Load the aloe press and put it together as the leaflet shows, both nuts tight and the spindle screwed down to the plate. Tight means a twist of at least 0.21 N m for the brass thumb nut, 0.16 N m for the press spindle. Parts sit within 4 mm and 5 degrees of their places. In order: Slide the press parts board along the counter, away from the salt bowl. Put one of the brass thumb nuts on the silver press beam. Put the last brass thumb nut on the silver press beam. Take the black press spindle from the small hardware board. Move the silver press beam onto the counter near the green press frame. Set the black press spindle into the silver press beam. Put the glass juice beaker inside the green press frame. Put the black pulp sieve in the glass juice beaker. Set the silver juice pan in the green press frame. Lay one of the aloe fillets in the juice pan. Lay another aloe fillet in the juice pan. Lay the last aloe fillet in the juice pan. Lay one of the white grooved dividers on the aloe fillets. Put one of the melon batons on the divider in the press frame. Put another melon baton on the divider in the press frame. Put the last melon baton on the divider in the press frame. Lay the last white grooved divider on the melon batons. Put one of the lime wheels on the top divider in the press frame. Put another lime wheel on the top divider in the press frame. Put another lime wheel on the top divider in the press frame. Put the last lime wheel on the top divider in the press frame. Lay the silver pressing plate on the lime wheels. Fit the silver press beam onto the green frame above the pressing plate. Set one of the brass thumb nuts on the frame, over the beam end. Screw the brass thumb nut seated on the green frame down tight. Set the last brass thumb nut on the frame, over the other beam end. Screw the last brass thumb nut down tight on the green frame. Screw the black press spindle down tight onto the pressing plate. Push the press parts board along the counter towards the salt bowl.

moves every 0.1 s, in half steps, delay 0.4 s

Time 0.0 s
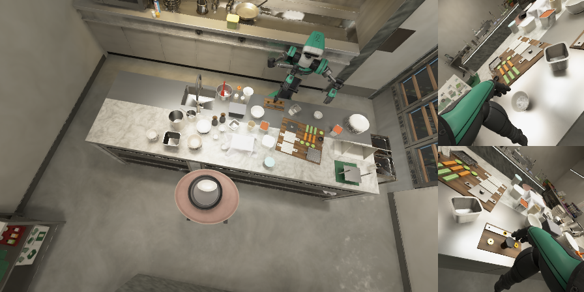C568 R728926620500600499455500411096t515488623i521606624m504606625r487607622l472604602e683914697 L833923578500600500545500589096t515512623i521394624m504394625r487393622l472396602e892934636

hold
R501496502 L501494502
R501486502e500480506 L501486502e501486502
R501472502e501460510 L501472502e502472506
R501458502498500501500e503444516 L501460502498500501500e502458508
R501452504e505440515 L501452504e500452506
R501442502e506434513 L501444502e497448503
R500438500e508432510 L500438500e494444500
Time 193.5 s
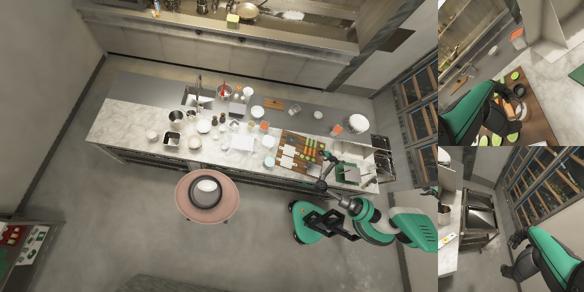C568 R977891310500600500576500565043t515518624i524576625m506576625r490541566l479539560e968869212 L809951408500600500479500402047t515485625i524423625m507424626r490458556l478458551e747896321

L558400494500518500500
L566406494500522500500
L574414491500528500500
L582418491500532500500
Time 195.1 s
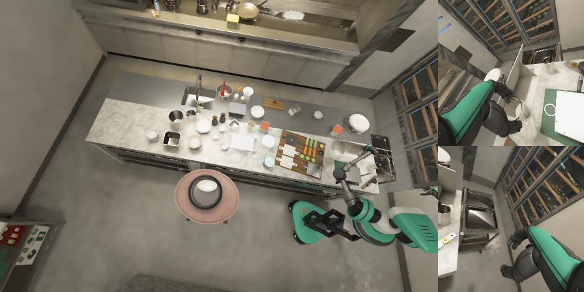C568 R977891310500600500576500565043t515518624i524576625m506576625r490541566l479539560e968869212 L871892399500600499415500447047t515485625i524423625m507424626r490458556l478458551e792886345

L502500500
hold
hold
hold
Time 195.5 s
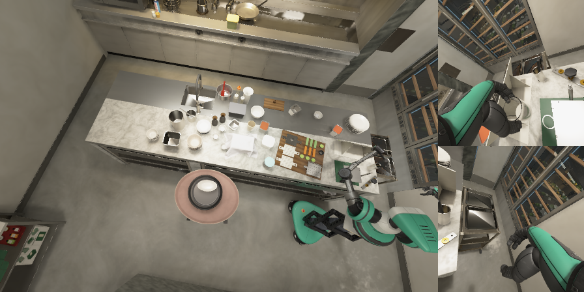C568 R977891310500600500576500565043t515518624i524576625m506576625r490541566l479539560e968869212 L884891396500600500407500464047t515485625i524423625m507424626r490457556l478458551e802884345

L496516492
L491534489
L491562491e472534494
L494580496
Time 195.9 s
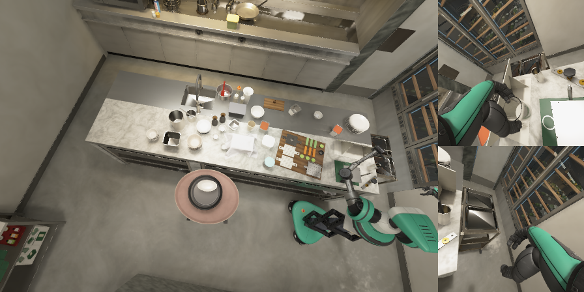C568 R977891310500600500576500565043t515518624i524576625m506576625r490541566l479539560e968869212 L884892396500600500406500465047t515485625i524423625m507424626r489457556l478458551e803884345

L498596498
L498596500
L500596498
L500596498
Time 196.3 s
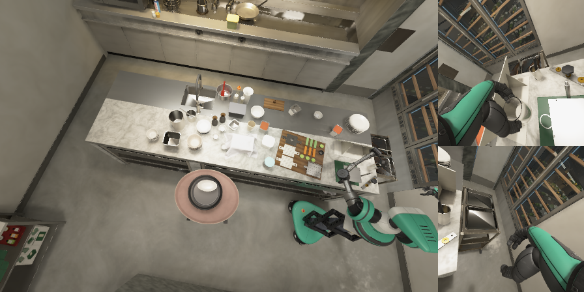C568 R977891309500600500576500565043t515518624i524576625m506576625r490541566l479539560e968869212 L883900394500600500407500465047t515485625i524423625m507424626r489457556l478458551e799888345

L500598498
L498598500
L498598498
L500596498
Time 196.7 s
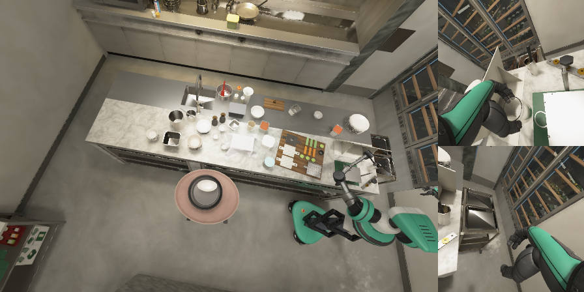C568 R977891310500600500576500565043t515518624i524576625m506576625r490541566l479539560e968870212 L883920394500600500407500465047t515485625i524423625m507424626r489457556l478458551e796897342

L500592498
L500586500
L500570500
L500550500
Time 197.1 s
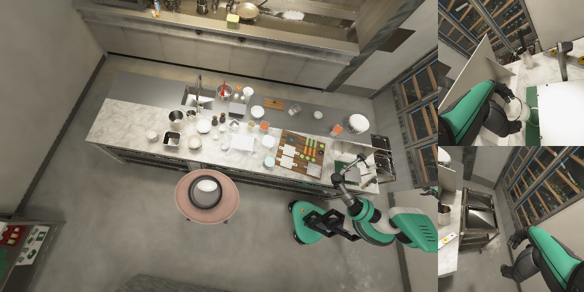C568 R977891310500600500576500565043t515518624i524576625m506576625r490541566l479539560e968870212 L883940394500600500407500464047t515485625i524423625m507424626r489457556l478458551e794905338

L500524498
hold
hold
L498500500
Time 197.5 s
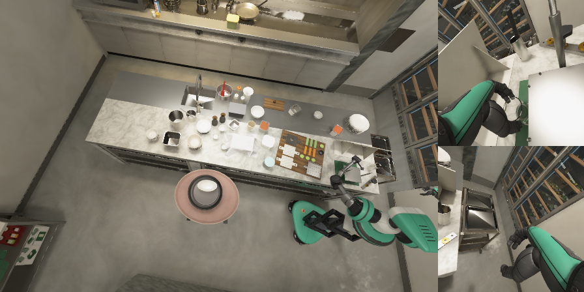C568 R977891310500600500576500565043t515518624i524576625m506576625r490541566l479539560e968870212 L883956395500600500407500464047t515485625i524423625m507424626r489457556l478458551e795910335

hold
hold
L500498500
hold
hold
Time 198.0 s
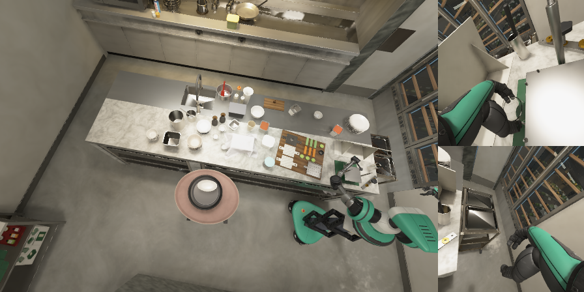C568 R977891310500600500576500565043t515518624i524576625m506576625r490541566l479539560e968870212 L883958394500600500407500464047t515485625i524423625m507424626r489457556l478458551e795911334

hold
Le496490506
Le489476515
L500498500e483462523
Le484456525
Le486454525
L498498500500500500500e487454523
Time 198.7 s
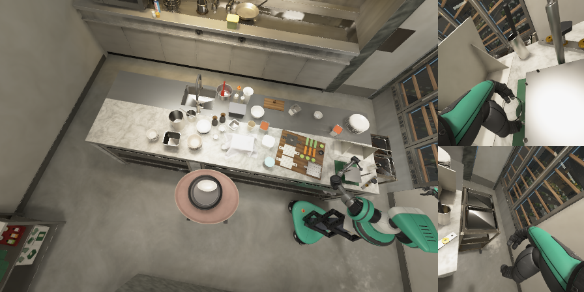C568 R977891310500600500576500565043t515518624i524576625m506576625r490541566l479539560e968870212 L883958394500600500407500464047t515485625i524423625m507424626r489457556l478458551e795911334

Le491454521
Le495452520
Lt502482497m499510497e499452518
Le501452516
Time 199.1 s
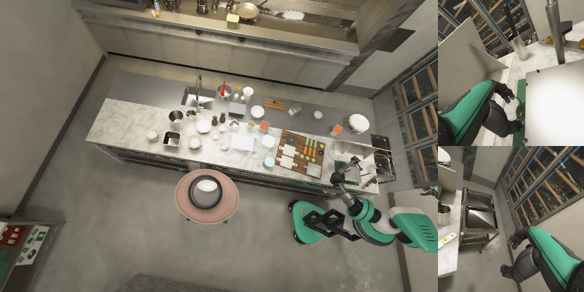C568 R977891310500600500576500565043t515518624i524576625m506576625r490541566l479539560e968869212 L883958394500600500407500464047t515485625i524423625m507424626r489457556l478458551e792902339

Le503452514
Le507452514
Le513454513
L500498500e508460507
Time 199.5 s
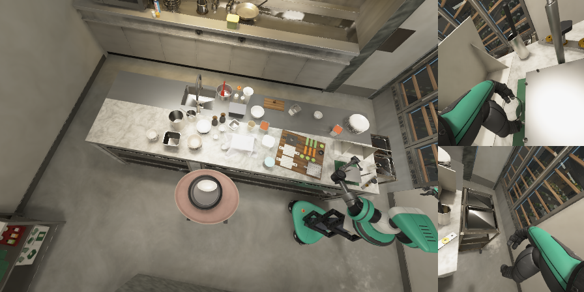C568 R977891310500600500576500565043t515518624i524576625m506576625r490541566l479539560e968869212 L883958394500600500407500464047t515485625i524423625m506424626r489457556l478458551e791893343

Le508478505
hold
hold
L500510500502502502500
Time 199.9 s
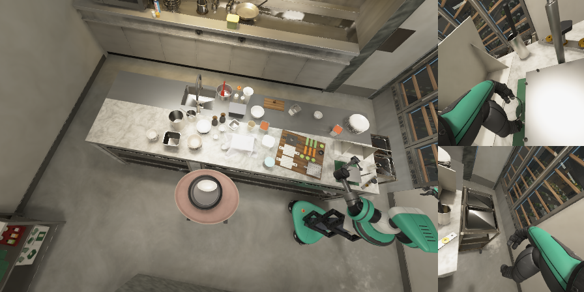C568 R977891310500600500576500565043t515518624i524576625m506576625r490541566l479539560e968870212 L883958394500600500407500464047t516485625i524423625m506424626r489457556l478458551e792884346

L502522500t500482497
L504528498502500502500
L504524500t500486498i500506499m500507498
L500514500t500495500i500502500m500502500
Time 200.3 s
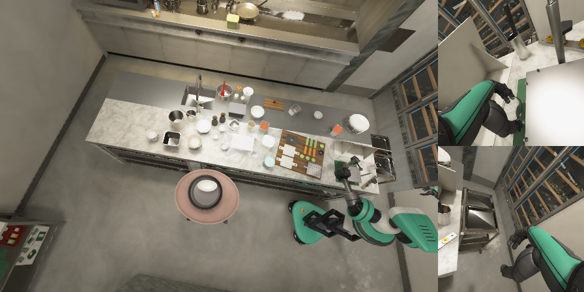C568 R977891310500600500576500565043t515518624i524576625m506576625r490541566l479539560e968870212 L883958394500600500407500464047t516485625i524423625m506424626r489457556l478458551e793881346

Lt500501500i500499500m500499500
Lt500501500i500499500m500499500
Lt500501500i500498500m500498500
Lt500502500i500498500m500498500
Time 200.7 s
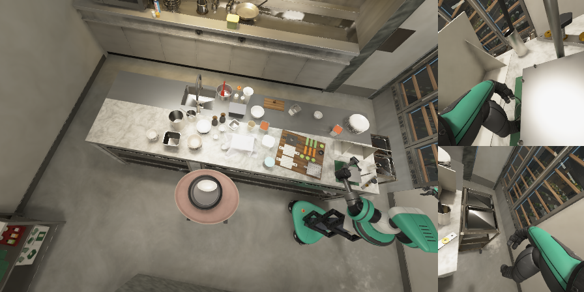C568 R977891310500600500576500565043t515518624i524576625m506576625r490541566l479539560e968869212 L883963395499600501407499464047t515485625i524423625m506424626r489457556l478458551e795883346

Lt500505500i500495500m500493500r500501501l500501501
Lt500507500i500492500m500491500r500501504
Lt500505500l501502505
Lr500501507l501501503
Ll501502504
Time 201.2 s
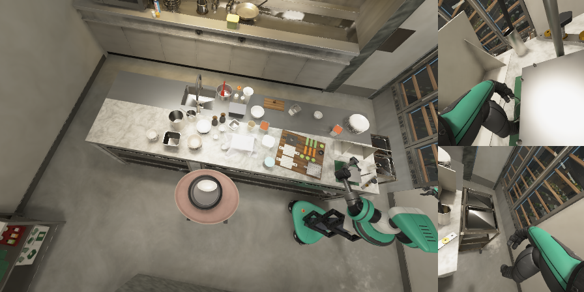C568 R977891310500600500576500565043t515518624i524576625m506576625r490541566l479539560e968869212 L883963394499600501407499464053t515488625i524420625m506421626r489457556l478458551e795883346

Lr500501504l500501504
hold
Lr500500501l500500503
Lr500500501
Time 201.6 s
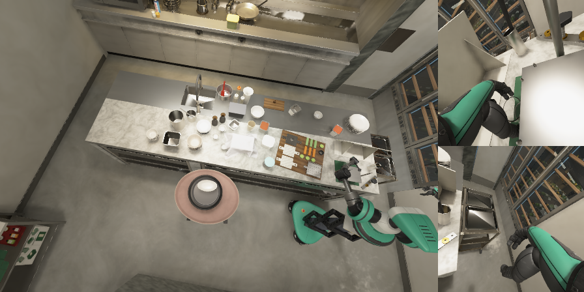C568 R977891310500600500576500565043t515518624i524576625m506576625r490541566l479539560e968869212 L883963394499600501407499464066t515494625i524413626m506413626r490459563l478460555e795883346

hold
L500488500
L500470500
L500444502
L500422500e482458505
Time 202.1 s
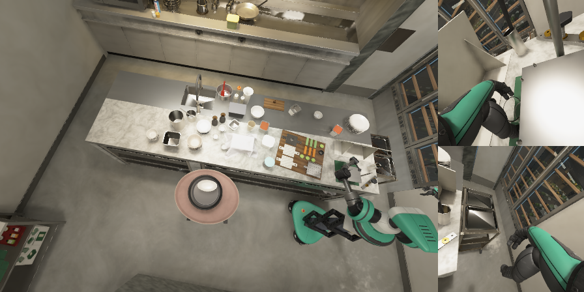C568 R977891310500600500576500565043t515518624i524576625m506576625r490541566l479539560e968869212 L883963395499600501407499464067t515494625i524412626m506413626r490460566l478461560e795883346

L502400500e482450505
L500390500e478446501
L500384500e482450501
L500384500e486450499
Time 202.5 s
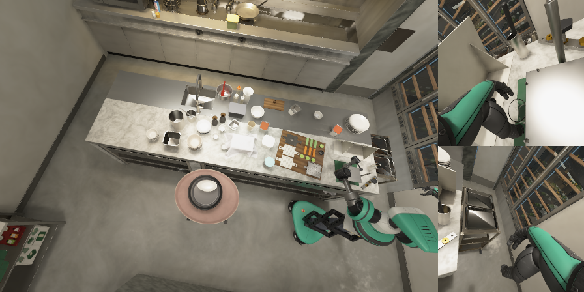C568 R977891310500600500576500565043t515518624i524576625m506576625r490541566l479539560e968869212 L883958395499600501407499464067t515494625i524412626m506413626r490460566l478461560e793881346

L500386500e492454499
L500382502e494450496
L496388504t500504500i500496500m500496500
L491388509500498500500
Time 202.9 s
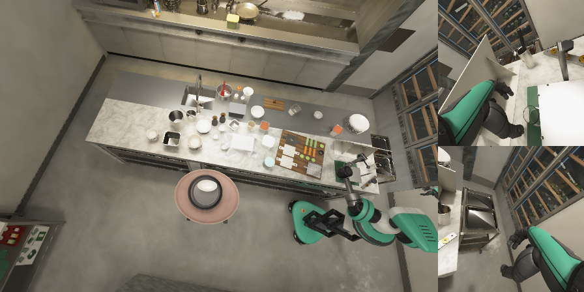C568 R977891310500600500576500565043t515518624i524576625m506576625r490541566l479539560e968869212 L883934395499600502407500464067t515494625i524412625m506412626r490460566l478461560e789870347

L467410522500486500500
L437448542500468500500
L411482558498456500500e451484487
L402500562498454500500e451490487
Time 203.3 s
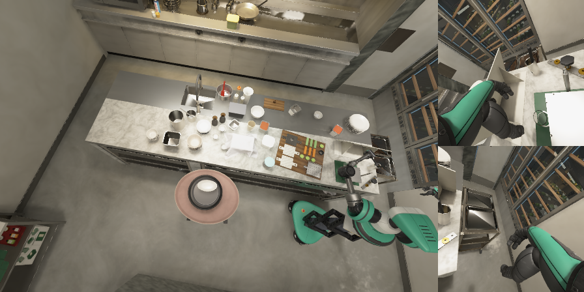C568 R977891310500600500576500565043t515518624i524576625m506576625r490541566l479539560e968869212 L883911395499600501406500465071t515496625i524410626m506410626r490460566l478461560e788861346

L400504560500454500500e451492485
L401504558500456500500
L401502556500456500500
L399504552500458500500
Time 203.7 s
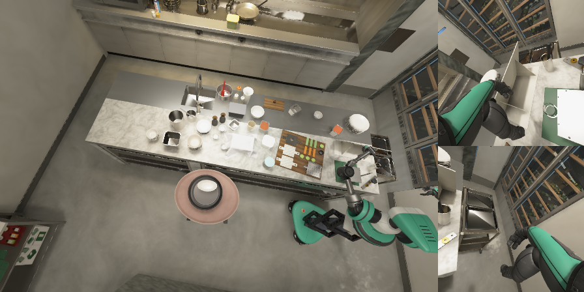C568 R977891309500600500576500565043t515518624i524576625m506576625r490541566l479539560e968869212 L870901403499600501417500445075t515498625i524409626m506409626r490460566l478461560e781856344

L399512550502456500500
L399522548502454500500e467504486
L408544542500460500500e475506490
L426568531500472500500
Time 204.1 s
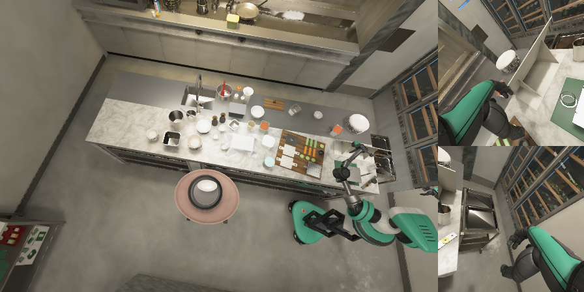C568 R977891310500600500576500565043t515518624i524576625m506576625r490541566l479539560e968869212 L850902415500600500438500422075t515498625i524409626m506409626r490460566l478461560e772856341

L445594521500484502500
L461606514500488502500
L467610512500488500500
L469610512500488500500
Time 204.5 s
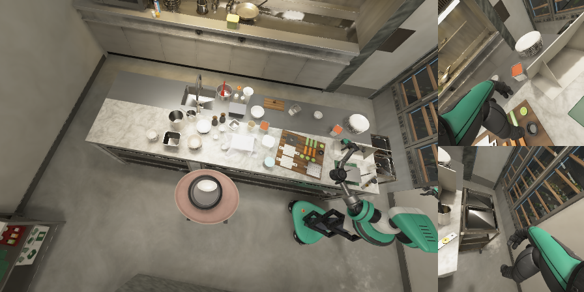C568 R977891309500600500576500565043t515518624i524576625m506576625r490541566l479539560e968870212 L831909424501600500462500407075t515498625i524409626m506409626r490460566l478461560e765857339

L469610512502488500500e510532507
L471610510502488500500e517532509
L474604508502490500500e521532511
L482596505500494500500
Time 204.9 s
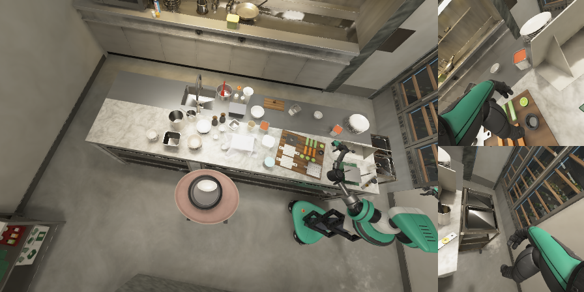C568 R977891310500600500576500565043t515518624i524576625m506576625r490541566l479539560e968870212 L822930427500600500471500404075t515498625i524409626m506409626r490460566l478461560e763864339

L490578503
L496558500
L500536500
hold
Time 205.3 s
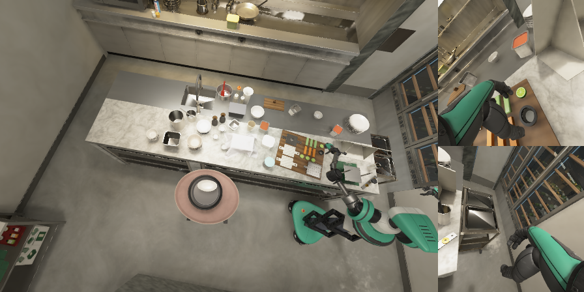C568 R977891310500600500576500565043t515518624i524576625m506576625r490541566l479539560e968870212 L817952430500600500479500402075t515498625i524409626m506409626r490460566l478461560e767871340

L500502500
L500498500
hold
hold
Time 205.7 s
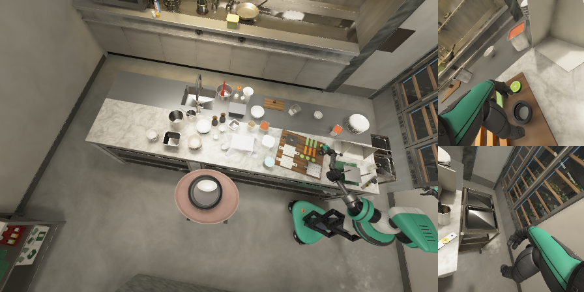C568 R977891310500600500576500565043t515518624i524576625m506576625r490541566l479539560e968870212 L816962430500600499479500402075t515498625i524409626m506409626r490460566l478461560e770876342

L500510498500498500500
L502522496
L502528496
L502528498
L500524498
L498522498
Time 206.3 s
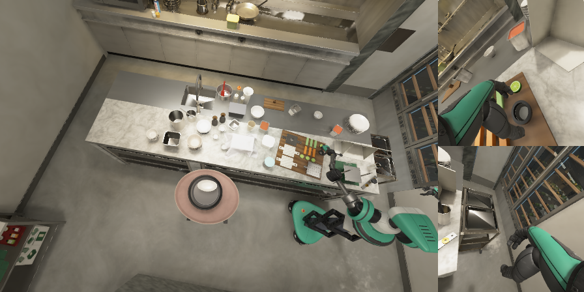C568 R977891310500600500576500565043t515518624i524576625m506576625r490541566l479539560e968870212 L816963430500600500480500402075t515498625i524409626m506409626r490460566l478461560e770877342

L500512500
hold
hold
Lt500499500i500502500m500502500
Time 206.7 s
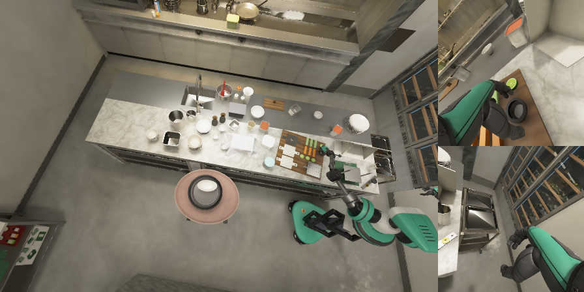C568 R977891310500600500576500565043t515518624i524576625m506576625r490541566l479539560e968870212 L816969429500600500480500402075t515498625i524409626m506409626r490460566l478461560e772880342

Lt500497500i500505500m500505500
hold
Lt500497500i500505500m500505500
Lt500497500i500505500m500505500
Lt500497500i500505500m500505500
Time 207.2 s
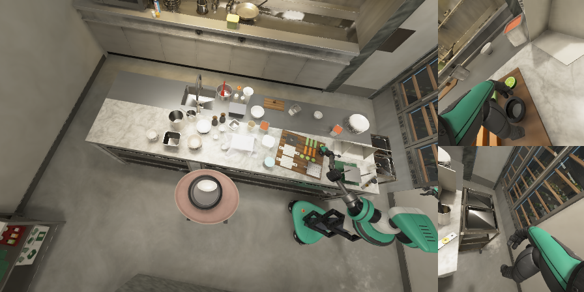C568 R977891310500600500576500565043t515518624i524576625m506576625r490541566l479539560e968870212 L816970429500600500480500402074t515498625i524409625m506409626r490460566l478461560e773881342

Lt500497500i500505500m500505500
Lt500497500i500505500m500506500
Lt500496500i500505500m500506500
Lt500496500i500505500m500506500
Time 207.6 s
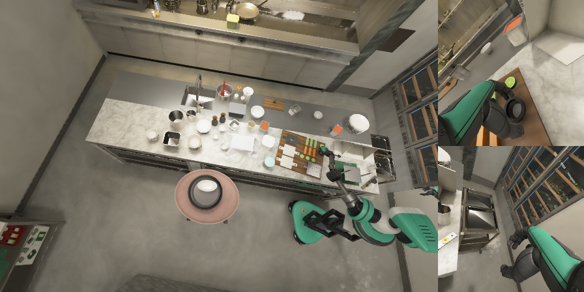C568 R977891310500600500576500565043t515518624i524576625m506576625r490541566l479539560e968870212 L816970429500600500480500402064t515494625i524416625m506416626r490460566l478461560e773881342

Lt500501500i500505500m500501500
Lt500496500i499502500m500502499
Lt500489499i499503499m500504498r500500498l501499498
Lt501483499i499505499m500507498r500500497l501499497
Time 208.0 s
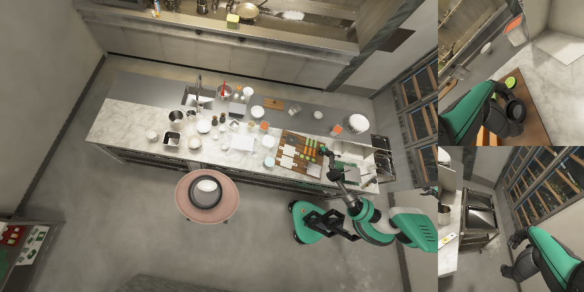C568 R977891310500600500576500565043t515518624i524576625m506576625r490541566l479539560e968870212 L816970429500600500480500402054t515491625i524422626m506422626r490460566l478461560e773881342

hold
Lt501484498i499508499m500509498r500500497l501500497
Lr500500497
Lt500485498l500500498
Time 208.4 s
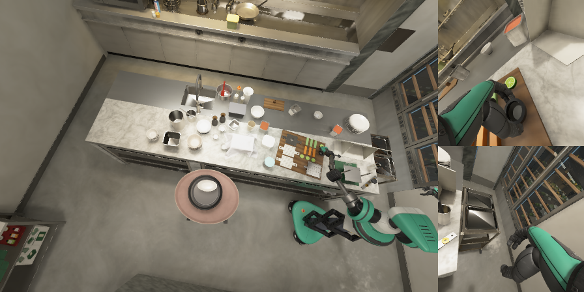C568 R977891310500600500576500565043t515518624i524576625m506576625r490541566l479539560e968870212 L816970429500600500480500402052t515491625i524424626m506424625r490460566l478461559e773881342

Lr500500497l500500498
hold
L500488500r500499497l500499498
L500470500
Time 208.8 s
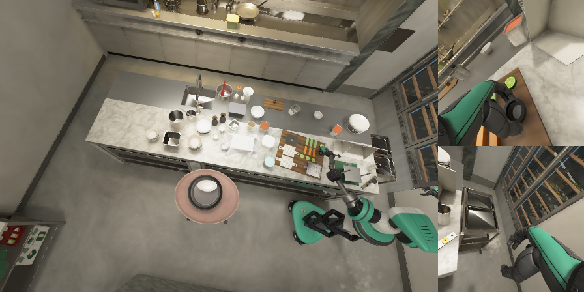C568 R977891310500600500576500565043t515518624i524576625m506576625r490541566l479539560e968870212 L816970429500600500480500402051t516490624i524424625m506424625r490460562l479461555e773881342

L500444500e480468495
L504422498r500499498l500499499e474460494
L510404495500502500500e471452492
L518394493500506500500
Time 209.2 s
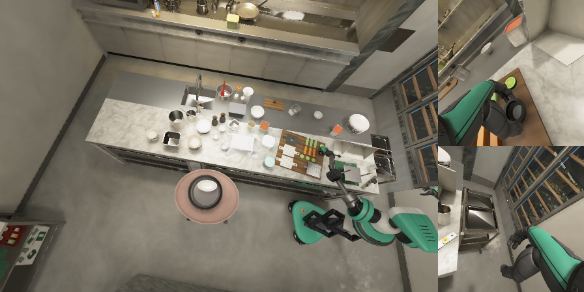C568 R977891310500600500576500565043t515518624i524576625m506576625r490541566l479539560e968870212 L816969429500600500480500402051t515490624i524424625m506425625r490459558l478460553e773880342

L524388493500510500500i500507499r500498499l500499499
L527386490500512500500
L527388490498510500500
L527388490498510500500e496462496
